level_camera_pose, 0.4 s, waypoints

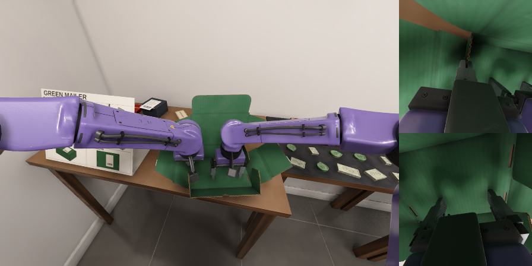R 103 480 340, 0 100 1, 100 0 6, 94. L -35 442 372, -1 92 38, 100 -1 4, 3. Base. Camera 495, 0 63 78, 100 0 0
R526620335500600501600500506094 L491611343499592538600499504003 B500500500

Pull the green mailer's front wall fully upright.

R526621335500600501600500505094 L491612343499593538600499504003
